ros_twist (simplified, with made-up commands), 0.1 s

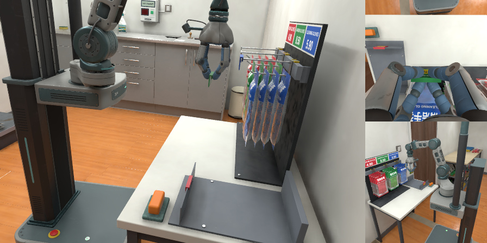R 541 -132 315, 0 0 -100, 77 64 0, 16, tips 0 -19 156, 18 0 157, 0 15 156, -15 0 157. Base. Camera 525 -979 489, -8 92 -38, 99 11 7

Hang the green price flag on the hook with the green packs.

twist: {linear: {x: 0.053, y: 0.203, z: 0.122}, angular: {x: 0.00, y: 0.00, z: 0.00}}
gripper: {position: 0.001}
thumb: {thumb_x: 0.000, thumb_y: 0.000, thumb_z: 0.000}
index: {index_x: 0.000, index_y: 0.000, index_z: 0.000}
middle: {middle_x: 0.000, middle_y: 0.000, middle_z: 0.000}
ring: {ring_x: 0.000, ring_y: 0.000, ring_z: 0.000}
cmd_vel: {linear: {x: 0.000, y: 0.000}, angular: {z: 0.00}}
